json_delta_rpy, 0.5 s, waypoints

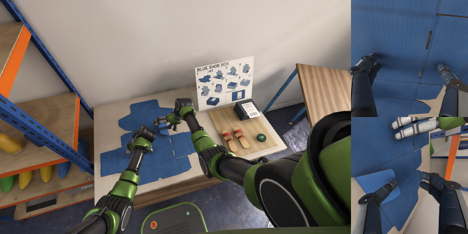R 604 -60 85, 10 82 -56, 7 56 83, 43, tips 0 -31 146, 12 29 146, -12 29 146. L 506 82 17, 10 -1 -99, 2 100 -1, 122, tips 0 70 145, 12 -70 146, -12 -68 146. Base. Head -16 56. Camera 97 -19 928, 54 -16 -83, -28 -96 0

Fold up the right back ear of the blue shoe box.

{"right": {"position": {"x": 6.8, "y": -48.8, "z": 15.0}, "rotation": {"roll": -6.9, "pitch": 0.4, "yaw": 1.5}, "grip": 0.20, "thumb": {"thumb_x": 0.0, "thumb_y": 9.6, "thumb_z": 0.0}, "index": {"index_x": 0.0, "index_y": -8.6, "index_z": 0.0}, "middle": {"middle_x": 0.0, "middle_y": -8.6, "middle_z": 0.0}}, "left": {"position": {"x": -0.4, "y": -1.2, "z": -11.9}, "rotation": {"roll": 0.7, "pitch": -0.4, "yaw": 1.0}, "grip": 0.85, "thumb": {"thumb_x": 0.0, "thumb_y": -11.8, "thumb_z": 3.0}, "index": {"index_x": 0.0, "index_y": 17.1, "index_z": 4.0}, "middle": {"middle_x": 0.0, "middle_y": 0.4, "middle_z": -0.1}}, "base": {"forward": -0.1, "left": -0.7, "turn_left": 0.0}, "head": {"pan": 0.1, "tilt": 0.0}}
